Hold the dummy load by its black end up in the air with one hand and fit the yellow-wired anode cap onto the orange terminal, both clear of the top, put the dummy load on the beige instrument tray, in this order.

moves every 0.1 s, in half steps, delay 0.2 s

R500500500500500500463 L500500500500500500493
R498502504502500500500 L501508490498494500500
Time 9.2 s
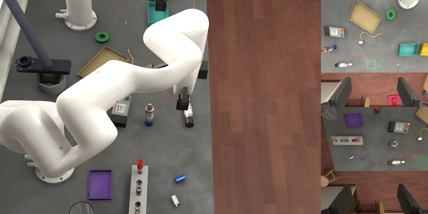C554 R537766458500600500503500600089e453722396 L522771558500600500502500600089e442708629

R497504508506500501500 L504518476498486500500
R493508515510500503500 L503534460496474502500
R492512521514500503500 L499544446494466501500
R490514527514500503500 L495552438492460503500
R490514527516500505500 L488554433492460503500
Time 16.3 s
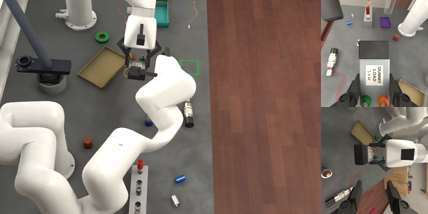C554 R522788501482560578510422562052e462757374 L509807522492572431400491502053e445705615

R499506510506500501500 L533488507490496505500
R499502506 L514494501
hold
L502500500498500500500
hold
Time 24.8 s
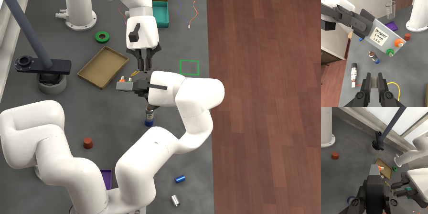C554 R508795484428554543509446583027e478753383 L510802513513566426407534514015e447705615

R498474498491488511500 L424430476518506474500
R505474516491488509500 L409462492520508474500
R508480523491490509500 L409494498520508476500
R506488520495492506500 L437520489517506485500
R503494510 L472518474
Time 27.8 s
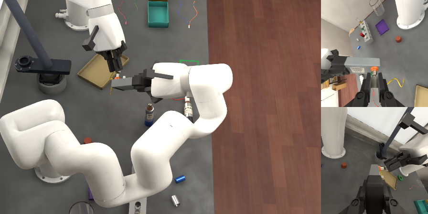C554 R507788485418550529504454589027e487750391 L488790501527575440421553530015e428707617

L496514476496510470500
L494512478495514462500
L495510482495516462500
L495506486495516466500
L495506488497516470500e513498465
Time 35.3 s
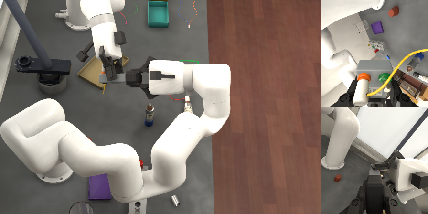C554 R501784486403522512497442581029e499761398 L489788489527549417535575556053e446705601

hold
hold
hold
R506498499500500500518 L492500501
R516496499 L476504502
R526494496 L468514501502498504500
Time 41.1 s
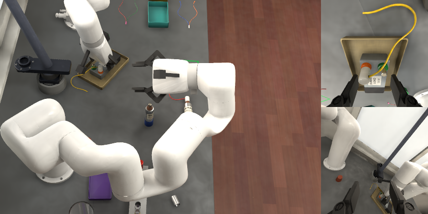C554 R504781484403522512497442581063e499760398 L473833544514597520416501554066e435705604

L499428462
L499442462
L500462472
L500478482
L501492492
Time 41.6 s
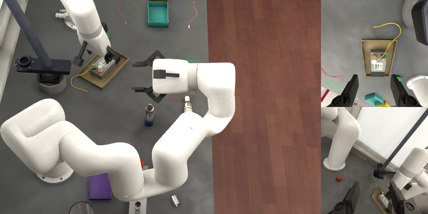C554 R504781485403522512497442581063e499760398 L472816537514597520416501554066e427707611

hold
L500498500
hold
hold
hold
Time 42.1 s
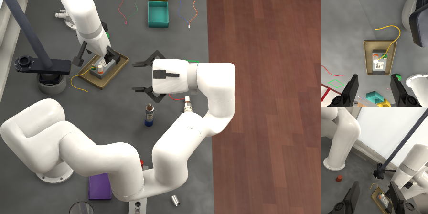C554 R504781484403522512497442581063e499760398 L473814535513597521416500554066e428707610

hold
hold
hold
hold
hold
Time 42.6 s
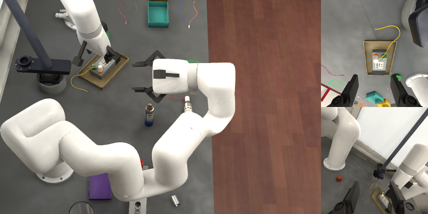C554 R504781484403522512497442581063e499760398 L473814535513597521416500554066e427707611

hold
hold
hold
hold
hold
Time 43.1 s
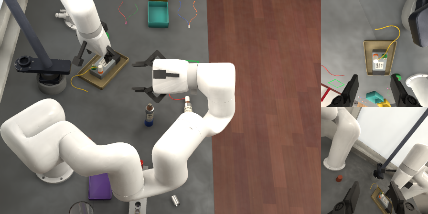C554 R504781484403522512497442581063e499760398 L473814535513597521416500554066e427707611

done
